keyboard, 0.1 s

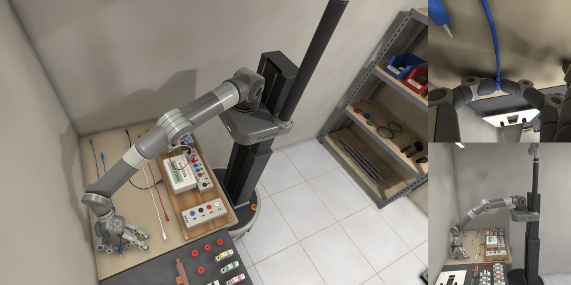R -275 1080 288, 25 87 -42, 95 -16 25, 4, tips 0 -17 158, 30 105 171, 0 11 160, -30 105 172. Base. Camera 1952, 8 76 64, 99 -11 0

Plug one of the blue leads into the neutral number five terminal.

> r4 x4 thumb 0 1 -1 index 0 -2 0 middle 0 -1 -1 ring 0 0 1
